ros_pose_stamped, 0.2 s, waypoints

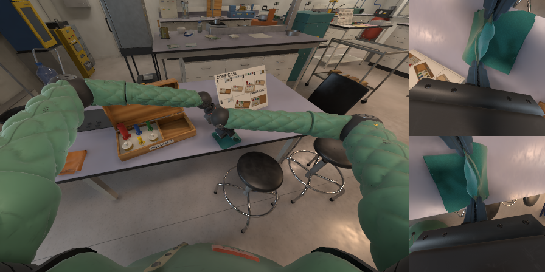R 680 -150 75, 36 -38 -85, 38 -78 50, 2. L 771 -108 76, 9 -54 -83, -37 76 -54, 2. Base. Head 0 46. Camera 145 -1 624, 69 0 -72, 0 -100 0
right_pose: {position: {x: 0.6805, y: -0.1499, z: 0.0752}, orientation: {x: 0.934, y: 0.235, z: 0.132, w: 0.236}}
right_gripper: {position: 0.0023}
left_pose: {position: {x: 0.7710, y: -0.1082, z: 0.0763}, orientation: {x: 0.194, y: -0.938, z: 0.288, w: 0.012}}
left_gripper: {position: 0.0022}
base: {forward: 0.0000, left: 0.0000, turn_left: 0.000}
head: {pan: -0.001, tilt: 0.798}

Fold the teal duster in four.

right_pose: {position: {x: 0.6723, y: -0.1328, z: 0.0515}, orientation: {x: 0.927, y: 0.235, z: 0.134, w: 0.258}}
right_gripper: {position: 0.0003}
left_pose: {position: {x: 0.7619, y: -0.0908, z: 0.0514}, orientation: {x: 0.190, y: -0.930, z: 0.315, w: 0.005}}
left_gripper: {position: 0.0000}
base: {forward: -0.0001, left: 0.0001, turn_left: 0.000}
